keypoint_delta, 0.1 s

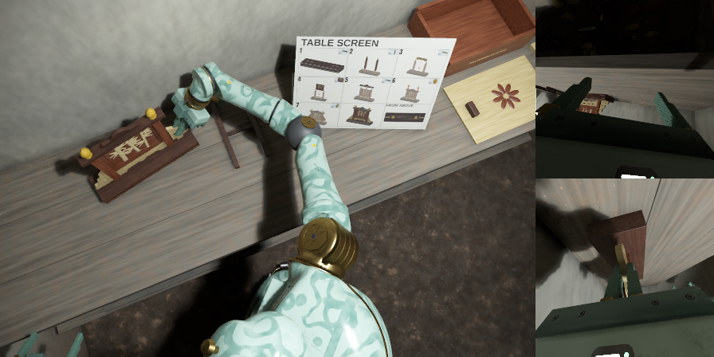R -271 1128 456, -53 76 -36, 57 0 -82, 9. L -557 1141 -122, 2 71 71, -100 0 2, 110. Base. Camera 1212, 0 96 26, 100 0 0

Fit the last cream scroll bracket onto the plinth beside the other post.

R500506500504499493494499508 B500500500
